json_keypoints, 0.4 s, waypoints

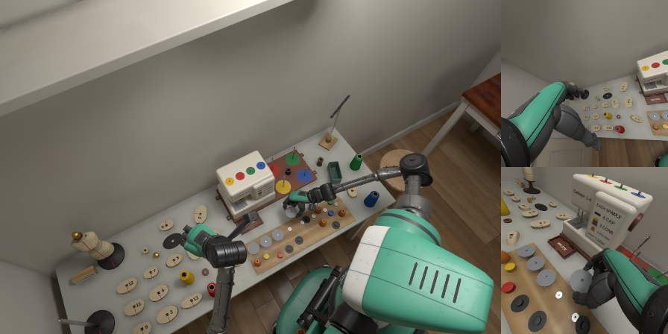R 423 -193 100, -2 41 -91, 100 5 0, 30, tips 15 15 124, 15 75 125, 6 44 66, -9 40 59, -21 40 54. L 463 206 617, 0 0 -100, -100 0 0, 96, tips 15 12 123, 21 -106 124, 4 -106 125, -13 -107 122, -28 -104 102. Base. Camera 195 312 1507, 32 -36 -88, -79 -62 -4
{"right": {"points": [425.3, -241.8, 209.7, 397.6, -194.2, 100.2, 447.6, -191.6, 100.1], "thumb": [15.1, 14.6, 124.1], "index": [14.7, 75.5, 125.4], "middle": [6.3, 43.8, 66.4], "ring": [-9.5, 40.3, 58.9], "little": [-21.1, 39.6, 53.6]}, "left": {"points": [463.0, 206.1, 737.3, 405.0, 206.0, 617.3, 521.0, 206.0, 617.3], "thumb": [15.0, 12.0, 123.1], "index": [21.1, -105.7, 124.2], "middle": [4.0, -106.2, 125.3], "ring": [-12.5, -106.9, 121.5], "little": [-28.1, -104.4, 102.2]}, "base": [0.0, 0.0, 0.000]}

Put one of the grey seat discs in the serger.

{"right": {"points": [441.7, -336.1, 241.5, 429.5, -285.3, 132.0, 464.4, -289.3, 132.0], "thumb": [15.4, 23.9, 123.2], "index": [15.5, 66.8, 124.3], "middle": [6.3, 44.8, 63.3], "ring": [-10.5, 41.9, 55.9], "little": [-21.1, 40.6, 51.6]}, "left": {"points": [462.7, 205.6, 737.5, 404.7, 205.6, 617.5, 520.7, 205.6, 617.5]}, "base": [-0.1, -0.2, 0.000]}
